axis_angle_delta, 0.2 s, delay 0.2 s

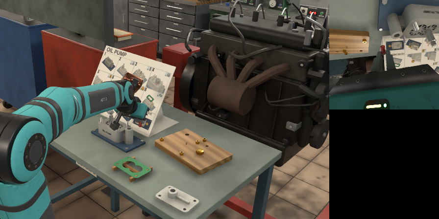R 569 270 954, 64 25 -72, -37 93 0, 12. Camera -257 -671 1583, 64 64 -42, 71 -70 4

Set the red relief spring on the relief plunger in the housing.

position: -2.4 3.7 -0.8; rotation: 0.31 0.11 0.94 0.7; gripper: 0.0
